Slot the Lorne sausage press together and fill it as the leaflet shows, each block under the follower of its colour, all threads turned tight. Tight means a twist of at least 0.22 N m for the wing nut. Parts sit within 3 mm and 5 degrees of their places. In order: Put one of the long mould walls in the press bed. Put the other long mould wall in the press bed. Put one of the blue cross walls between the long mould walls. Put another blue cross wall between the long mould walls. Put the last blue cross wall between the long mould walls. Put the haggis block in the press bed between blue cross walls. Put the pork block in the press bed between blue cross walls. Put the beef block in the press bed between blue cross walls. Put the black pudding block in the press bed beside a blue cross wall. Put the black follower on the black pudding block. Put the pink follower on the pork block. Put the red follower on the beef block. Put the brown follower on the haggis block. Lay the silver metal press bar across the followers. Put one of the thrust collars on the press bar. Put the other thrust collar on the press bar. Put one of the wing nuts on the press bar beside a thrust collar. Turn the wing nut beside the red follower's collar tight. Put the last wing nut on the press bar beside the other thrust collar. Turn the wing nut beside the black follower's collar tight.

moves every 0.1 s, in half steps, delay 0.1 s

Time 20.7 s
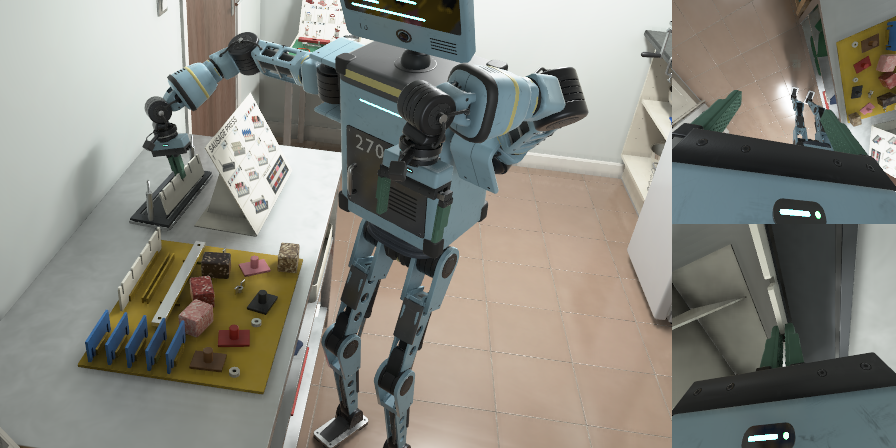C533 R404765714527596490407528523005e452675745 L541662500500600499428500570110e607617540

R499510502
R502506505
R505504509503500499500
R504504506503500499500
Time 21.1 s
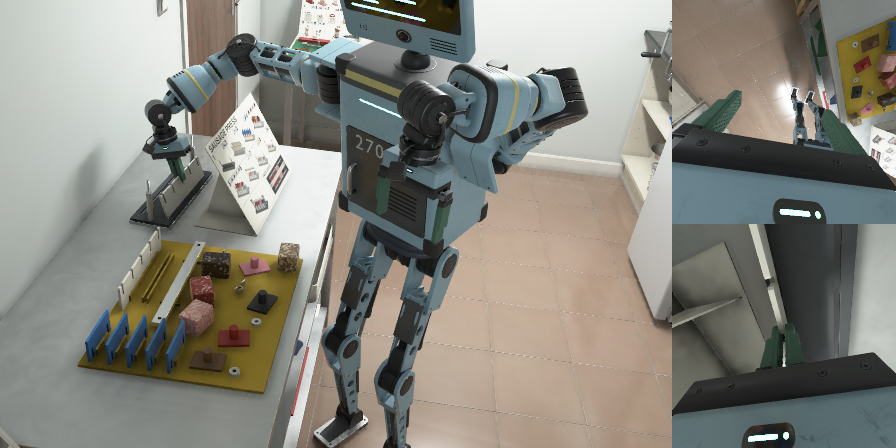C533 R403767715527596491407528523005e451676744 L541662500500600499428500570110e607617540

R500504504504500500500
R496504504
R495504506
R500504504506498514500
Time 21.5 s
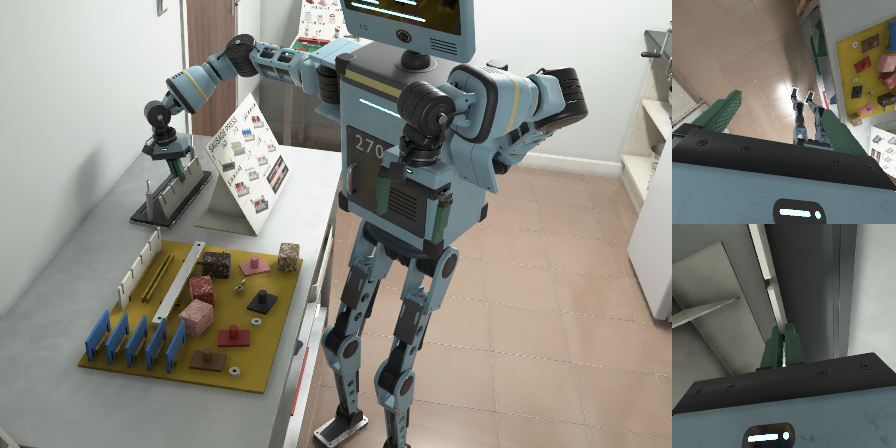C533 R403768714527596492407528523005e450676743 L541662500500600499428500570110e607617540

R508504502510498529500
R513506500509500536500
R515508501507500535500
R509506500505500522500
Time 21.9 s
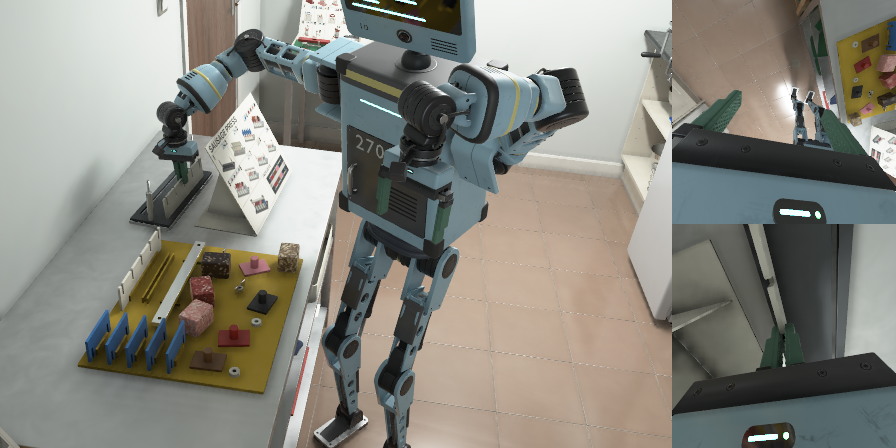C533 R406769714507600498403507524006e456674749 L541662500500600499428500570110e607617540

hold
R499502502
hold
R499502502502500501510
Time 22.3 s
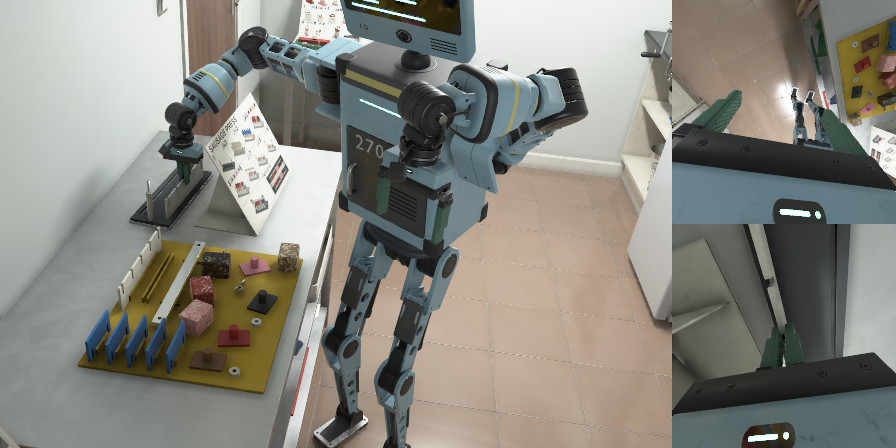C533 R406769714501600499403501524005e459673752 L541662500500600499428500570110e607617540

hold
hold
hold
R500496500
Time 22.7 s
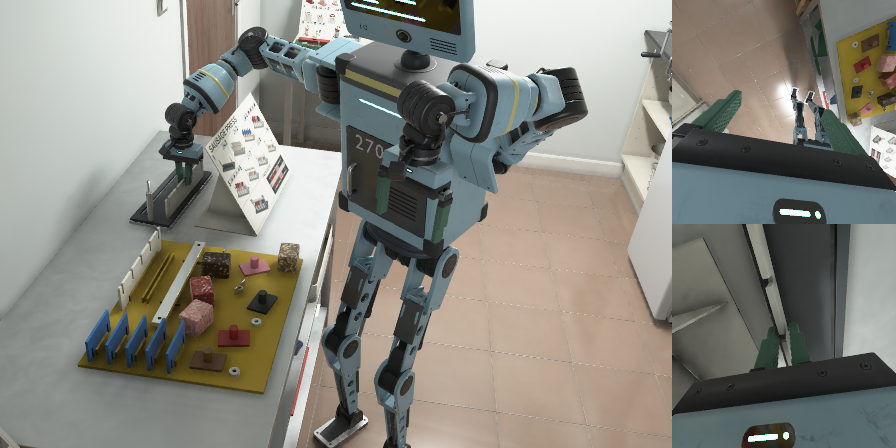C533 R406769714500600500403500524015e459673752 L541662500500600499428500570110e607617540

R500474500
R499450497
R498444481
R495448460500498500512
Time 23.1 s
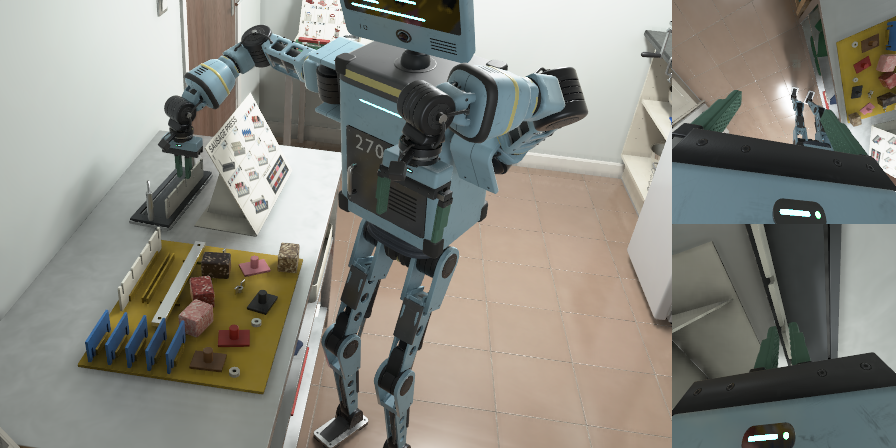C533 R406762713500600500403500524015e461672754 L541662500500600499428500570110e607617540

R492458431
R490468408
R489474396500498500500
R489476396500496500500
